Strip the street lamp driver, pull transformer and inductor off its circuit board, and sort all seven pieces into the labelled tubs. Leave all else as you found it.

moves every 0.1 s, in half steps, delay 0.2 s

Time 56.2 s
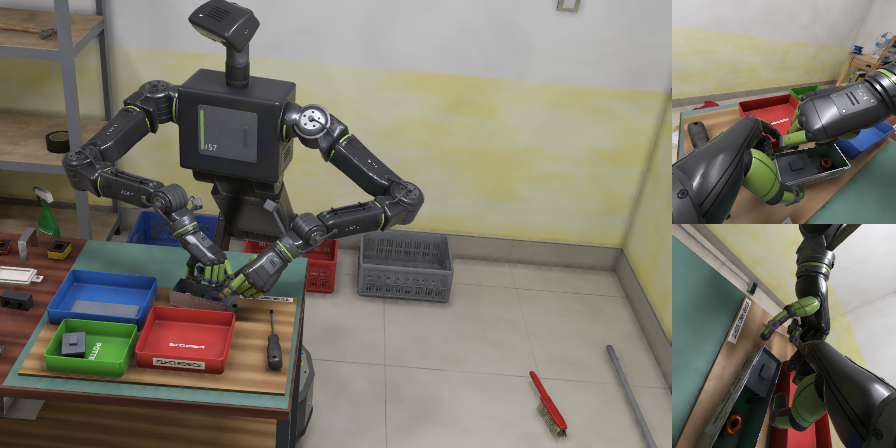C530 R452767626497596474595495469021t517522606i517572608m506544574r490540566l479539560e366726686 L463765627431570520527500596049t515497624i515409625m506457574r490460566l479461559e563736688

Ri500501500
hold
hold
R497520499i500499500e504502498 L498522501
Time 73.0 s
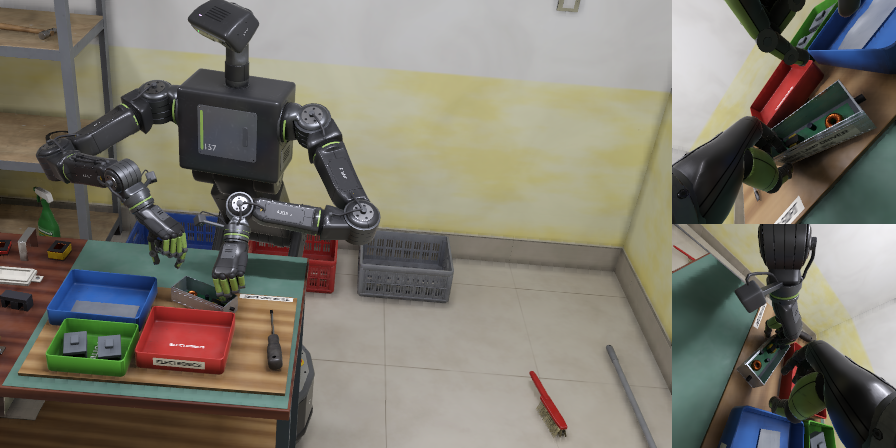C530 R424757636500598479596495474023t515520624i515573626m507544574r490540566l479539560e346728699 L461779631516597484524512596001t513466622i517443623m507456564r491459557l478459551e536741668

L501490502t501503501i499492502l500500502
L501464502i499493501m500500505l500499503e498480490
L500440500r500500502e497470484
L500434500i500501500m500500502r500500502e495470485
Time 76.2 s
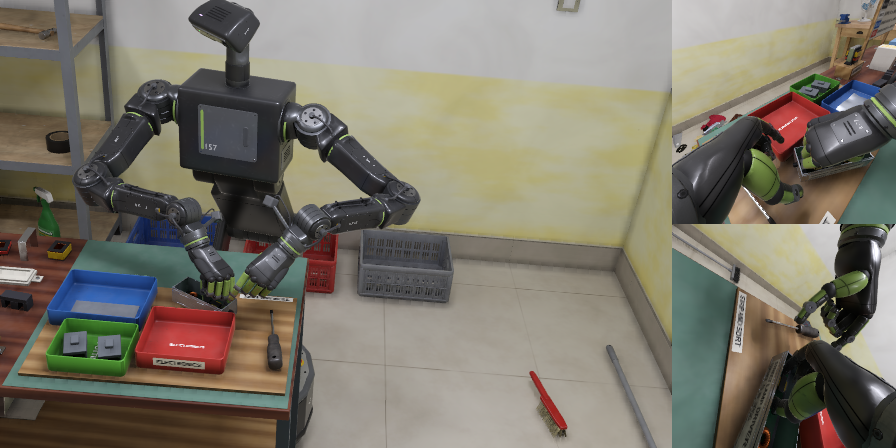C530 R453777627494598480585494448023t515520624i515573626m507544574r490540566l479539560e370737688 L470761620452585523543500590046t515496624i515411626m507457574r490460566l479461559e559733682

hold
hold
R496498502 L496496502
hold
L497498503
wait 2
Rt500506500i500494500
hold
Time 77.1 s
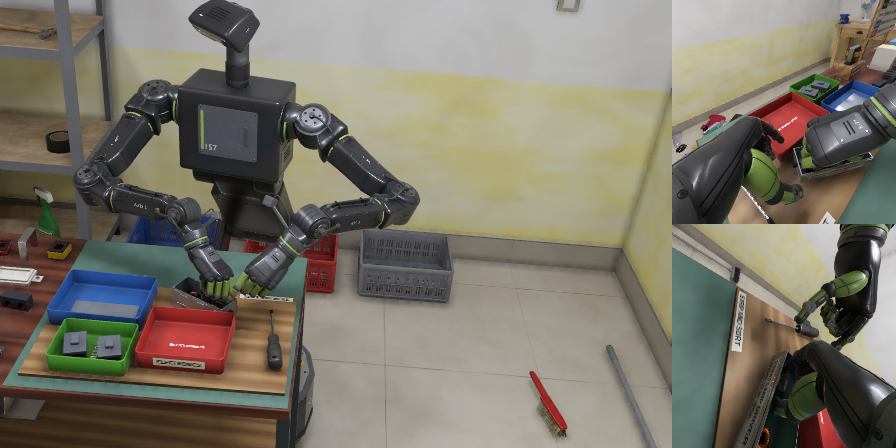C530 R453777627494598480585494448023t515520624i515573626m507544574r490540566l479539560e370737688 L470761620452585523543500590046t515496624i515411626m507457574r490460566l479461559e559733682

Rt500506500i500494500
Rt500505500i500501500
Rt500505500
Rt500501499i500497499
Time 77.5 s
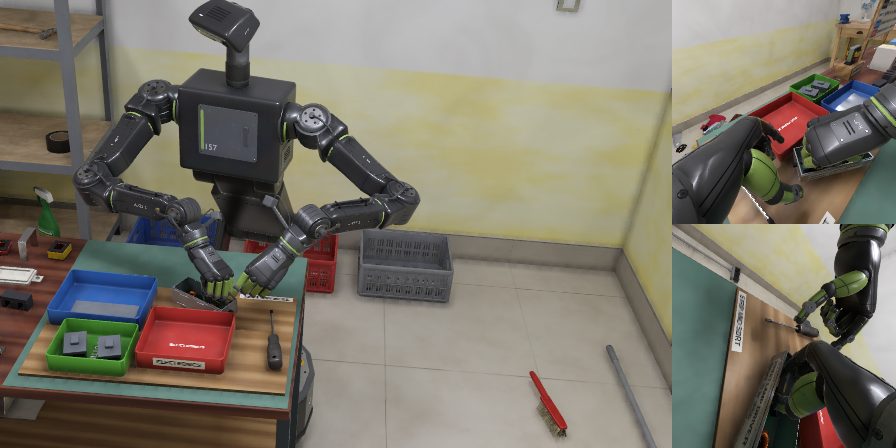C530 R453777627494598480585494448015t515526625i515568626m507544574r490540566l479539560e370737688 L470761620452585523543500590046t515496624i515411626m507457574r490460566l479461559e559733682

Rt501513496i502482496m500500498r500500499l500500499
Rt503525490i505470489m500500497r500500497l501500497
Rt504535485i506465484m500500497
Rm500500497r500500497l501501497
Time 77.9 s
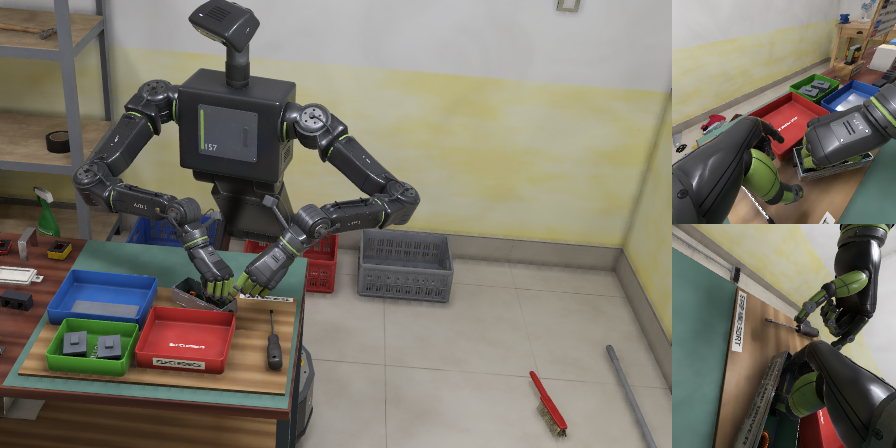C530 R453777627494598480585494448012t515528624i515566625m507544573r490540566l479539559e370737688 L470761620452585523543500590046t515496624i515411626m507457574r490460566l479461559e559733682

R499494503m500500497r500500497l501500497
R496486502t506535485i504467485m500500497
R496474500m500500497r500500497l500500498
R496464500
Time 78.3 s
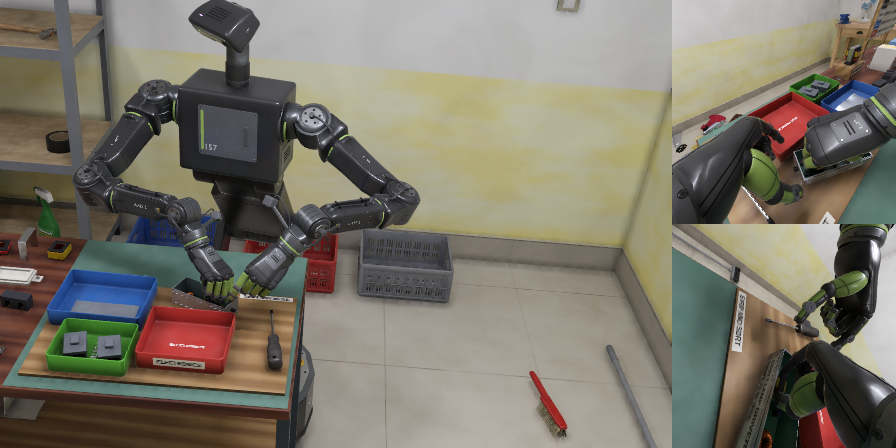C530 R453776627494598480585494448011t514529624i516565625m507544569r490540561l479539555e370737688 L470761620452585523543500590046t515496624i515411626m507457574r490460566l479461559e559733682

R498454501t506535484i506468485m500500497r500501497l500501498
R499444503
R493442505m500500497l500501498
R485448511r499501498
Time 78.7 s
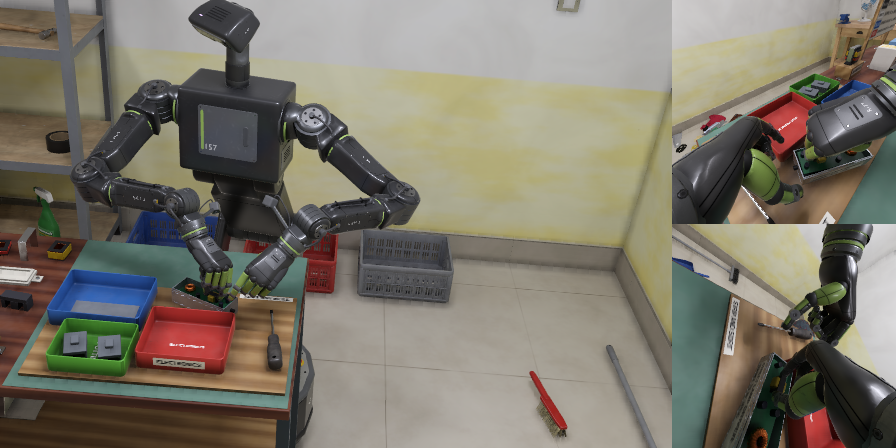C530 R453769626494598479585494448011t515529624i515565625m507544566r490540559l479540553e369734687 L470761620452585523543500590046t515496624i515411626m507457574r490460566l479461559e559733682

R461464521
R431482536m500501499r500501499l500501499
R409494546501498502500 L486498508497502497500
R404498550t503534485i505467485r500502499e414498553 L463500516495504493500
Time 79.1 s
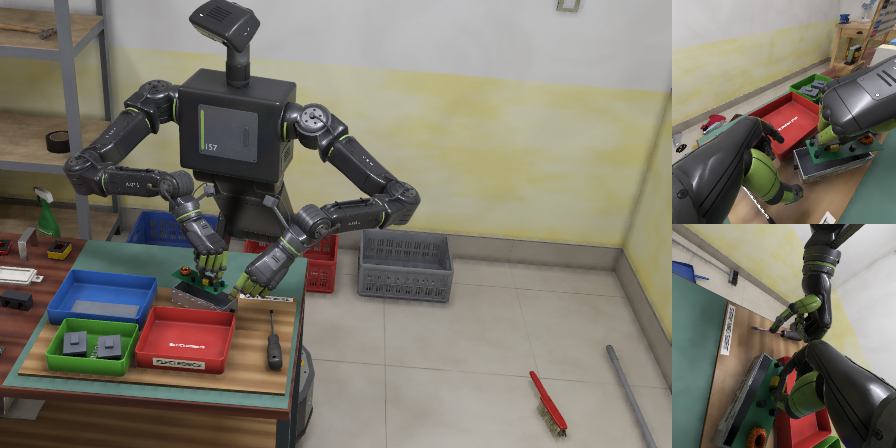C530 R447760630494598479585494448011t516529624i516565625m507544564r490541557l478541551e366729687 L470761620452585523543500590046t515496624i515411626m507457574r490460566l479461559e559733682

R405500552502498499500e417496560 L449504522495506493500e477504477
R405500552502498499500e420496567 L446506526496506491500
R407498551 L448506525496506491500
R406498549 L448506525494506492500
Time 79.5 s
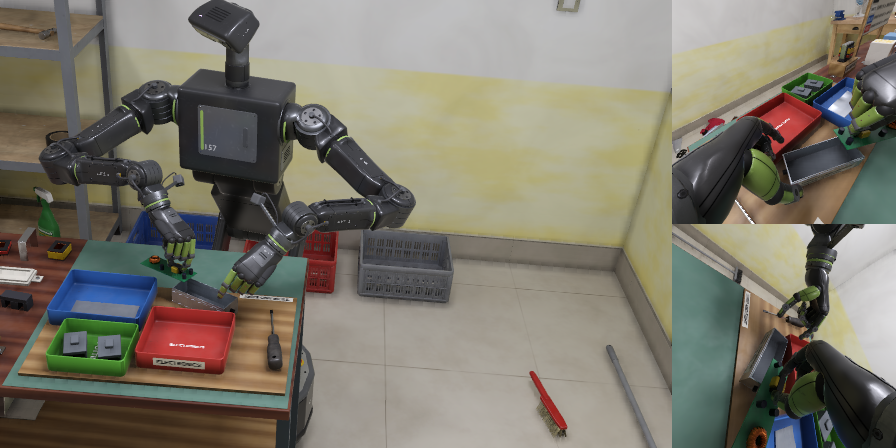C530 R427760640494598479586494449011t516529624i516565625m507545563r490543556l478542551e347729698 L463762623456587522546501589046t515496624i515411626m507457574r490460566l479461559e556734679

R406500549502498499500 L447506523494506492500
R406498549 L447504523494508492500
R409498550 L459504520497506493500
R407498551501498502500 L481500511
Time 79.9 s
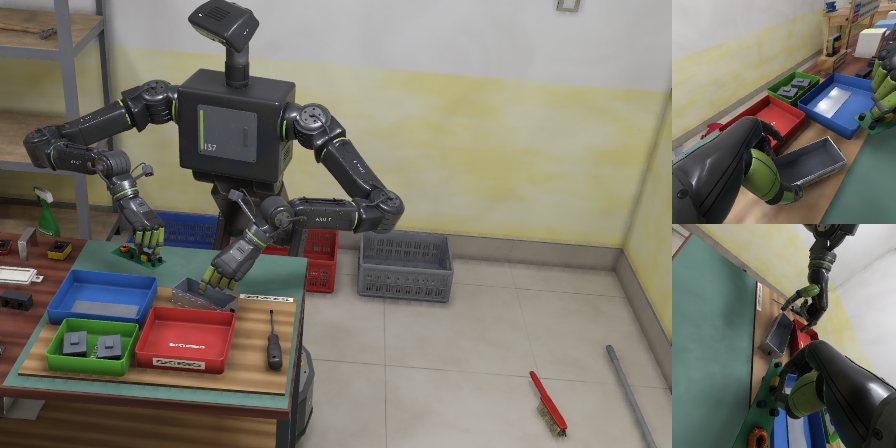C530 R407760650495598479586494450011t516529624i516565625m507545563r490543556l478542551e332728716 L451764627463591521550501587046t515496624i515411626m507457574r490460566l479461559e549736674

R409498550501496502500
R410498548
R431498536
R467498519
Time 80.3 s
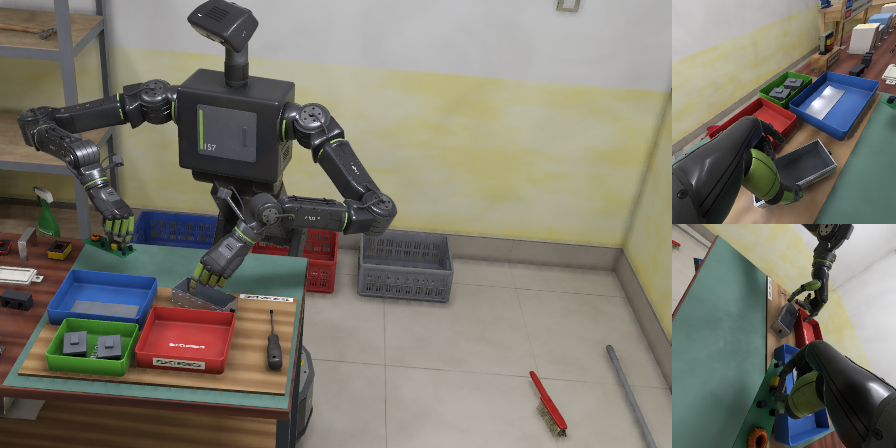C530 R386760660494598479587494451011t516529624i516565625m507545563r490543556l478542551e322724736 L447764629466592520551500586046t515496624i515411626m507457574r490460566l479461559e545737671

hold
hold
hold
L502498504
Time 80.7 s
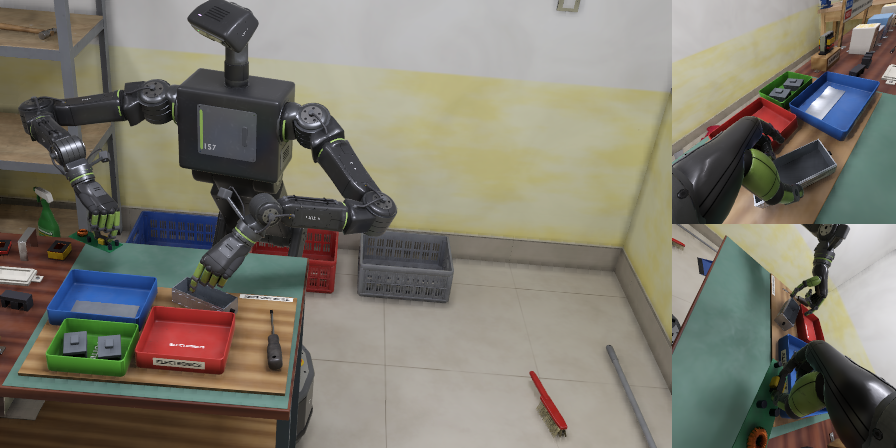C530 R379760664494598479587494451011t516529624i516565625m507545563r490543556l478542551e319720746 L447764629466592520551500586046t515496624i515411626m507457574r490460566l479461559e545737671

hold
R503498503 L503498503
L503500503
R503498503
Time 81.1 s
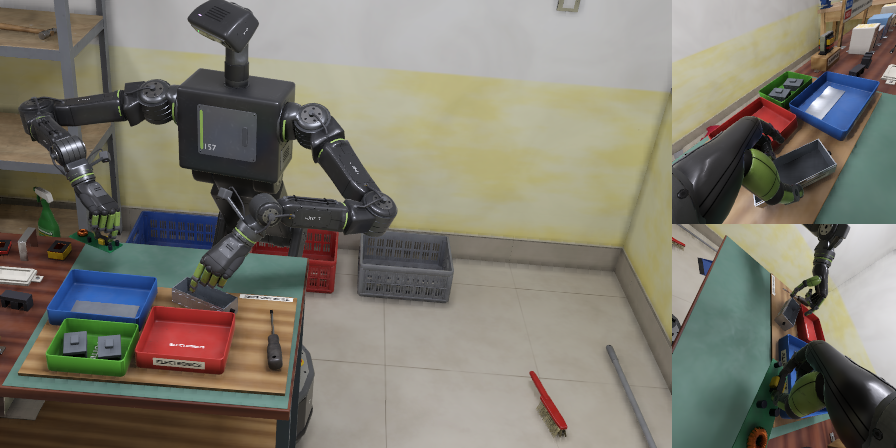C530 R380760664494598479587495451011t516529624i516565625m507545563r490543556l478542551e319721746 L447764629466592520551500586046t515496624i515411626m507457574r490460566l479461559e545737671

hold
hold
L503516503501496502500
L506534504501492502500
L506540504
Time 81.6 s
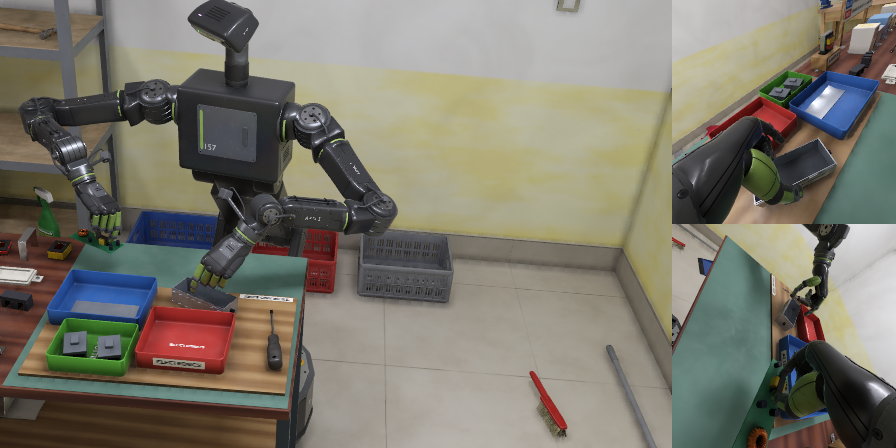C530 R380760664494598479587495451011t516529624i516565625m507545563r490543556l478542551e319721746 L448764629466592521551500586046t515496624i515411626m507457574r490460566l479461559e545737672

L503534501498498501500
L501520502
L501506502
hold
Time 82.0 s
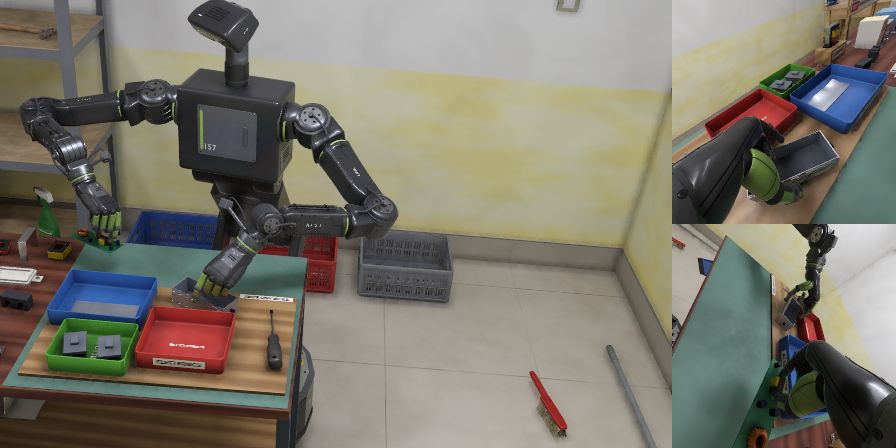C530 R380760664494598479587495451011t516529624i516565625m507545563r490543556l478542551e319721746 L448772629464591519548500588046t515496624i515411626m507457574r490460566l479461559e546740674

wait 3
L502498499
hold
L502496499
hold
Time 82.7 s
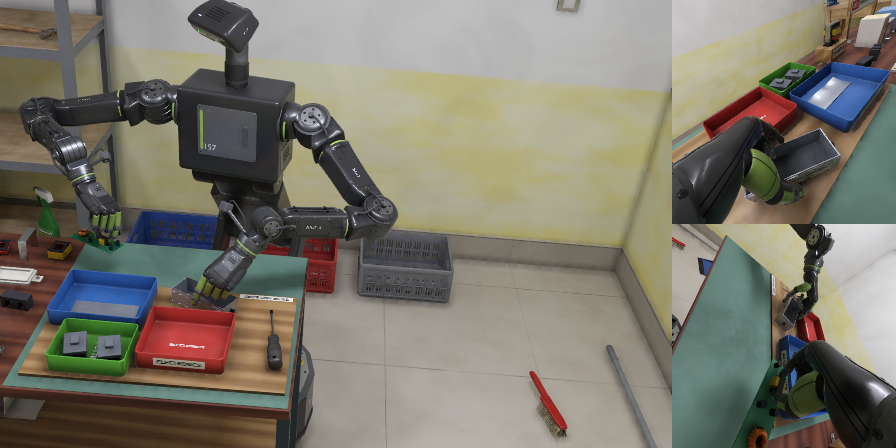C530 R380760664494598479587495451011t516529624i516565625m507545563r490543556l478542551e319721746 L448773629464591519548501588046t515496624i515411626m507457574r490460566l479461559e546741674

hold
Lt500494500i500503500
hold
Lt500494500i500503500
Lt500495500i500503500
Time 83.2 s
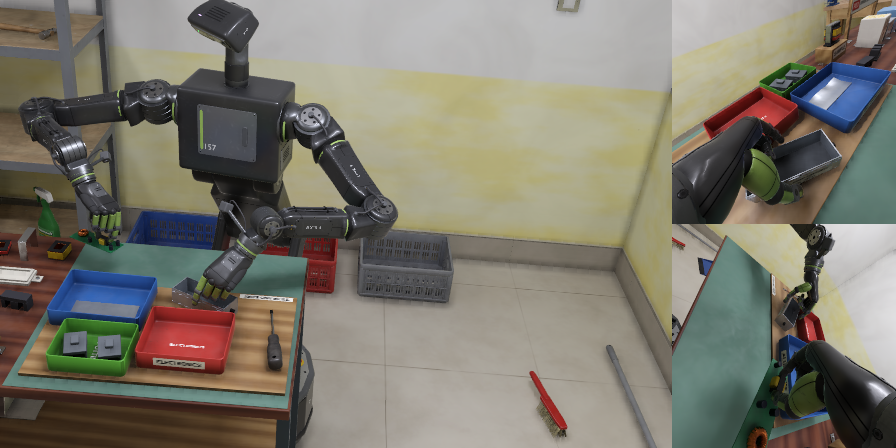C530 R380760664494598479587495451011t516529624i516565625m507545563r490543556l478542551e319721746 L448773629464591519548501588045t515495624i515412626m507457574r490460566l479461559e546741674

Lt500496500i500503500
Lt500497500i500503500
Lt500501500i500504500
Lt501496500
Lt501485498i501515498m500500498r500500498l500500498
Lt502473495i502524496m500500497r500500497
L502492504t502471494i503527495m500500497l501500497
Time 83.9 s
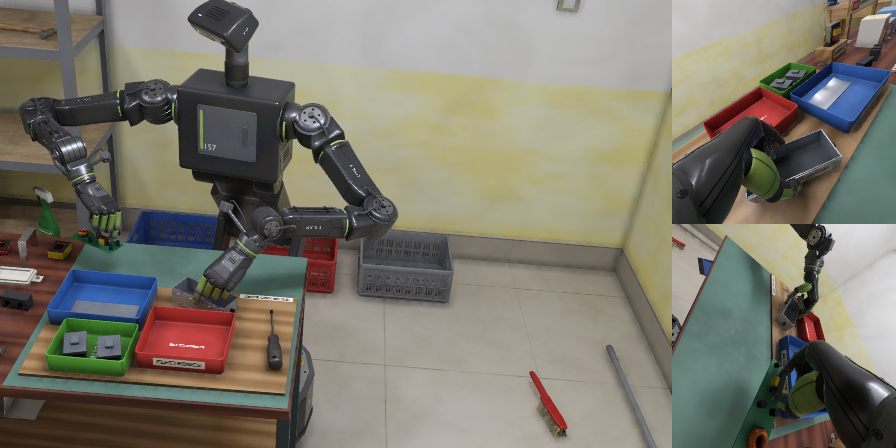C530 R380760664494598479587495451011t516529624i516565625m507545563r490543556l478542551e319721746 L448773629464591519548501588035t515487624i515418626m507457573r490460565l479461559e546741674

L502456506t502469493i503529494m500500497r500500497l501499497
L499420507500498500500m500500497r500500497
L477416508500494500500m500500497l501499498
L451440508500490500500m500500497r500499497l500500498
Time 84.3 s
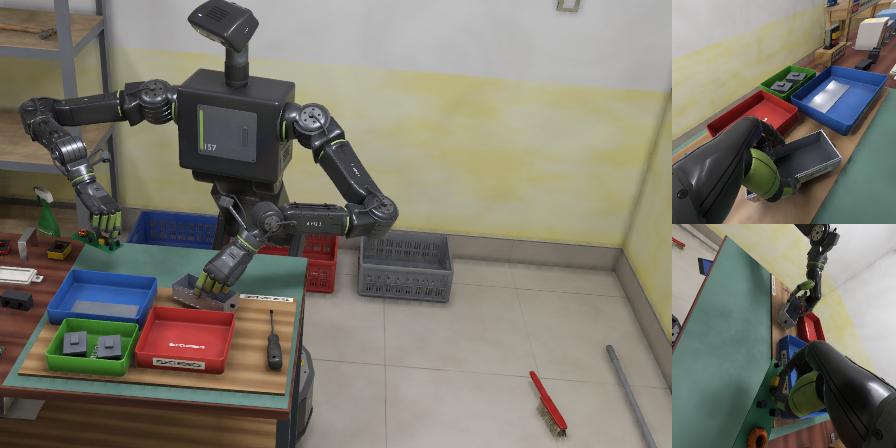C530 R380760664494598479587495451011t516529624i516565625m507545563r490543556l478542551e319721746 L448767629464591519548501588032t515485624i515419625m507456570r490460562l479460556e546739674

L424468507500484500500e430496458
L407488506500478500500m500500497r500499497l500500498e410504458
L398496505500476500500e396508462
L398496505498476501500e391506469
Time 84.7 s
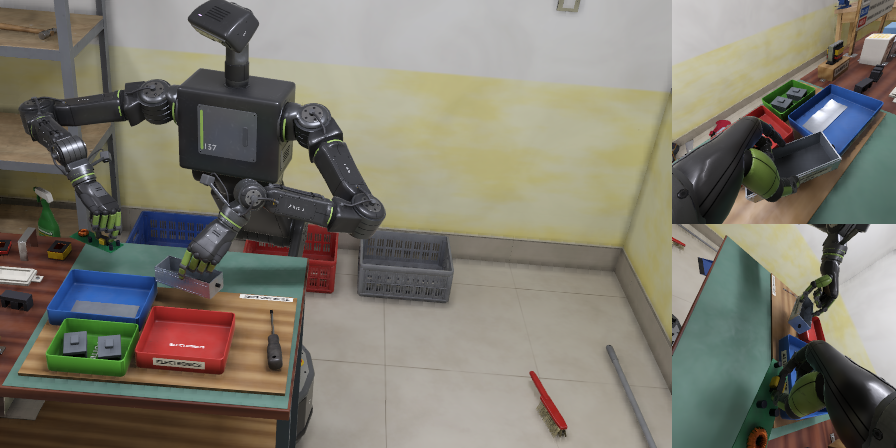C530 R380760664494598479587495451011t516529624i516565625m507545563r490543556l478542551e319721746 L436757630462591516539500592031t514484624i515420625m507456566r490459559l479460553e537736667

L399496504498476501500m500499498r500499498l500499499
L402496505498476501500
L400496506498476501500
L402496505498478501500
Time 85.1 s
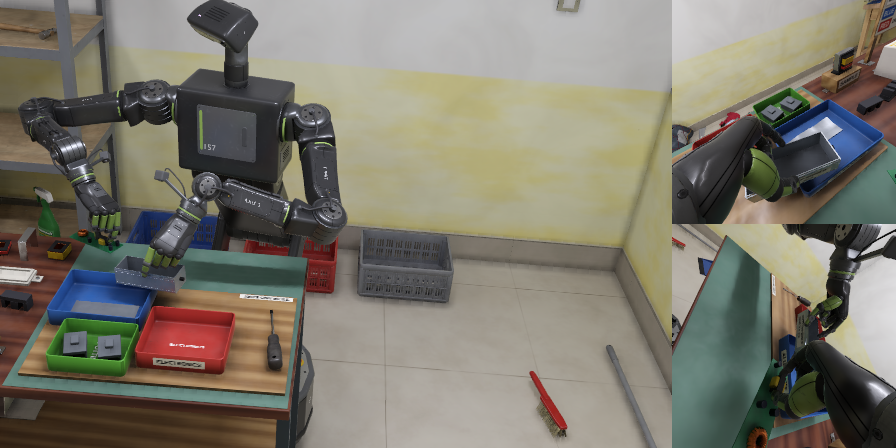C530 R380760664494598479587495451011t516529624i516565625m507545563r490543556l478542551e319721746 L414757631460591509522500598031t514484624i515420625m507456564r490458557l478459552e515737660

L419506504500482500500e407490506
L442518503500486500500
L472534501498492501500
L494548502
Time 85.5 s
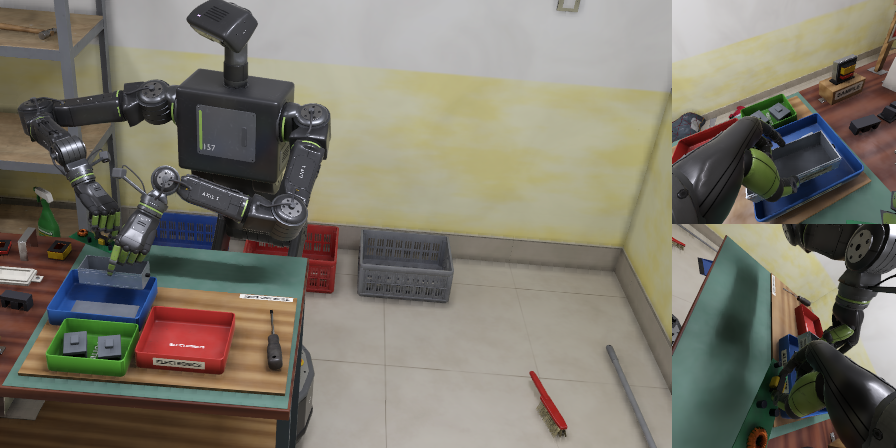C530 R379760664494598479587495451011t516529624i516565625m507545563r490543556l478542551e319721746 L394758631460591503507500600031t514484624i515420625m507455563r490458556l478459551e491736660

L503552503
L503548503
L503530501
L503510501
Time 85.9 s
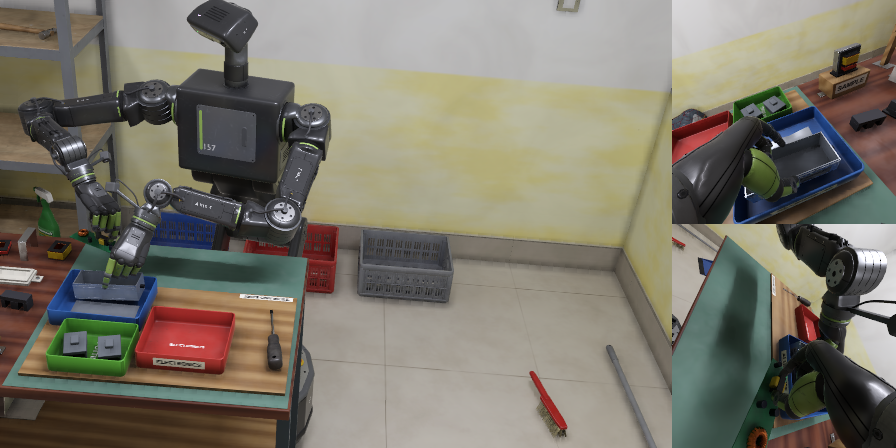C530 R380760664494598479587495451011t516529624i516565625m507545563r490543556l478542551e319721746 L392769631459591502505501600031t514484624i515420625m507455563r490458556l478459551e488741662

hold
hold
hold
L503504501t502473494i503527495r500499500l500499499
L503502501t501487498i501513498
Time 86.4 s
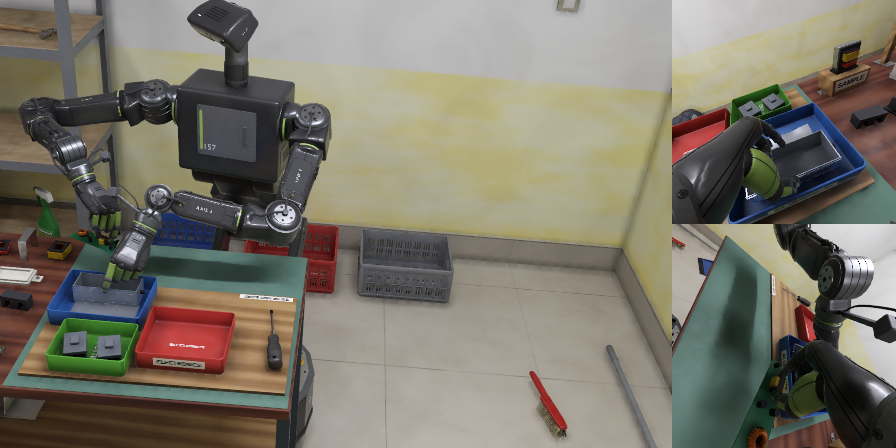C530 R380760664494598479587495451011t516529624i516565625m507545563r490543556l478542551e319721746 L392771631459591501505501600032t514484624i515420625m507455563r490458556l478459551e488743663

L504498498t500501500i500499500r500501500l500500501
Lt500502500i500498500r500501500l500501501
L503498501t500504500i500496500
Lt500509500i500492500m500501503r500501502l501501502
R503496503500500500500 L503490503t501509500i500492500m500500506r500501504l501501504
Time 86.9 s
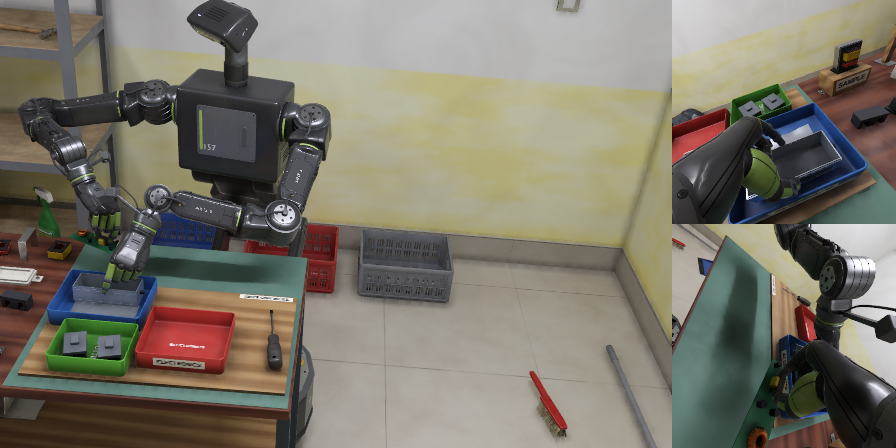C530 R380760664494598479587495451011t516529624i516565625m507545563r490543556l478542551e319721746 L392771631459591501505501600035t514487624i515418625m507455563r490459556l478459552e488742663

L505464502i500498500m500500506l501501503e498478490
R510496498 L513438501t501501500m500500506r500500506l501502503
R542498482500496500500e510508457 L543446499501502506500t500498500m499501505l501502503
R579500466500492500500 L575470496502506510500m499501504r500500504
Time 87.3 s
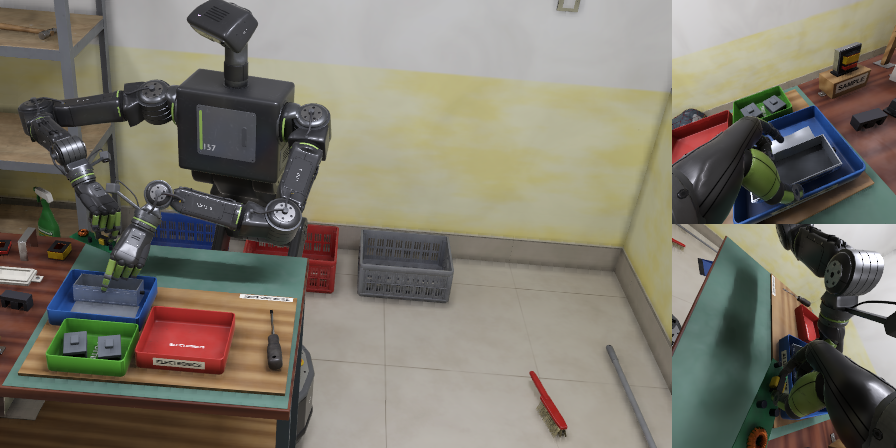C530 R380760664494598479587495451011t516529624i516565625m507545563r490543556l478542551e319721746 L392766631459591501505501600047t515496624i515411625m507456569r490460560l479460555e488741662

R601500456500490500500 L599492492503508512500
R603500456500490500500 L605498492504508514500r500500502l500500501
R600498459498490501500 L607502495504508514500l500499501e623516519
R596498461498492501500 L605502496502510514500e625508527
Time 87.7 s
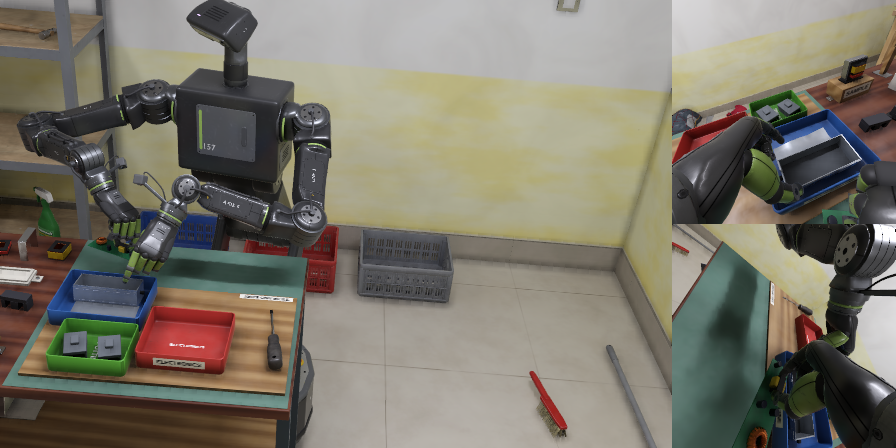C530 R396761656496598480590494456011t516529624i516565625m507545563r490543556l478542551e323725731 L408761630453588504509500600044t515494624i515413625m506457574r490460565l479462558e503741661

R596498461500492500500 L607504495502510514500l500499501e623504538
R600498459500490500500 L609504494505508515500e616498548
R599500457498490501500 L608504493505508515500e613488554
R597500458498490501500 L606504493504508514500
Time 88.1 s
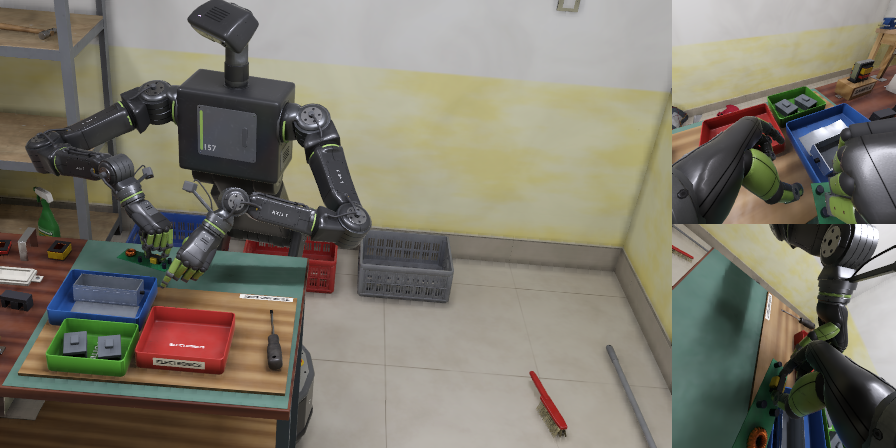C530 R417761647497598480592495462011t516529624i516565625m507545563r490543556l478542551e335729711 L430761628444583509515500599044t515494624i515413625m506457574r490460566l479461559e530743666

R598500460497492499500 L606502493502508514500
R596500461497492499500 L606504493502510514500
R588502462500490500500e580494448 L604504494504510514500
R577506467500490500500e574496459 L597502493504508514500
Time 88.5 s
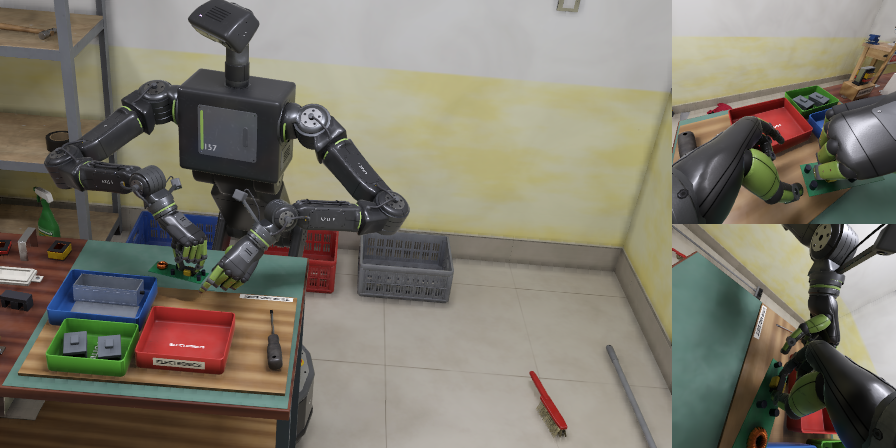C530 R439762638498598479595495469011t516529624i516565625m507545563r490543556l478542551e352731695 L453762627436576514521500598044t515494624i515413625m506457574r490460566l479461559e553739679

R550520479e548506479 L559500496
R520534491 L520498500
R500544500 L495498504500500500500
R497546503
